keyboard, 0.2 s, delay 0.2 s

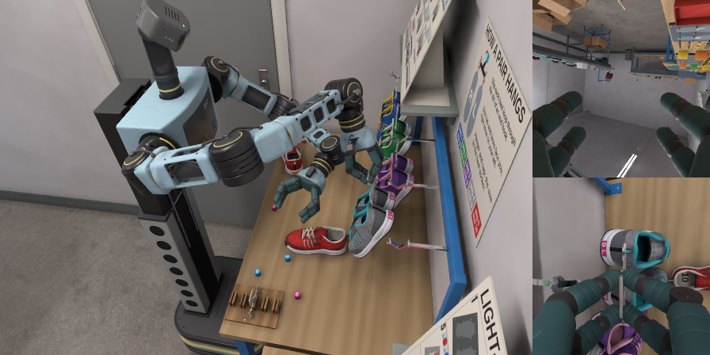R 182 674 711, 26 91 -30, -91 34 22, 0, tips 18 -6 131, 19 7 130, -19 7 130, -19 -6 130. L -22 777 713, -62 27 -73, 77 9 -63, 68, tips 18 42 131, 19 -42 131, -19 -42 131, -19 42 131. Base. Camera 1835, -8 67 73, 99 12 0

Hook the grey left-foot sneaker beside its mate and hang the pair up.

R> d15 f1 s4 k1 L> x1
